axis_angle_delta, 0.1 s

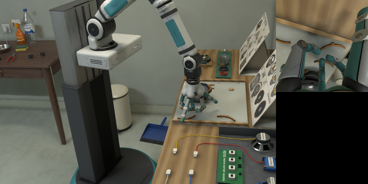R 558 -26 43, 0 0 -100, -93 37 0, 20, tips 0 -18 133, 113 -36 129, 11 15 133, -11 15 133, -113 -37 129. Base. Camera 1082 -1312 863, -48 75 -45, 86 50 -9

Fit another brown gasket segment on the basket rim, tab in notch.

position: -0.1 -0.6 -1.3; rotation: -0.66 -0.26 -0.70 0.3; gripper: 2.1; thumb: 0.0 0.0 0.0; index: 0.0 0.0 0.0; middle: 0.0 0.0 0.0; ring: 0.0 0.1 0.0; little: 0.0 0.0 0.0
base: 0.0 0.0 0.0
